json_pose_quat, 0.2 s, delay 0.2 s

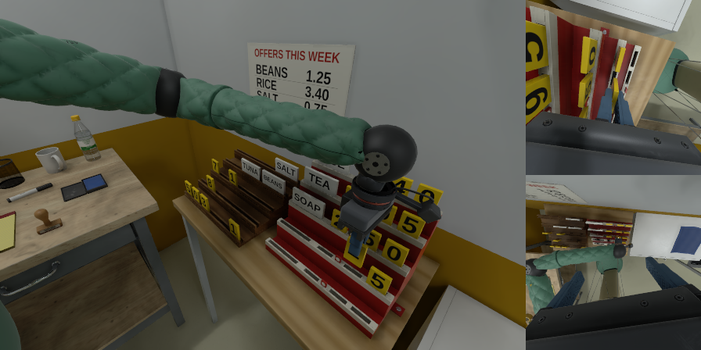R 654 -232 678, 0 0 -100, 0 -100 0, 110. L 568 -244 99, -1 1 -100, -95 30 1, 7. Camera 199 -256 474, 72 45 -53, 51 -86 -3
{"right": {"position": [0.654, -0.232, 0.678], "rotation": [0.000, -1.000, 0.000, 0.001], "gripper": 0.110}, "left": {"position": [0.568, -0.244, 0.099], "rotation": [0.000, 0.591, -0.807, -0.004], "gripper": 0.007}}

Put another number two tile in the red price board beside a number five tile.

{"right": {"position": [0.654, -0.230, 0.678]}, "left": {"position": [0.568, -0.248, 0.077], "rotation": [0.001, 0.591, -0.807, -0.001], "gripper": 0.000}}
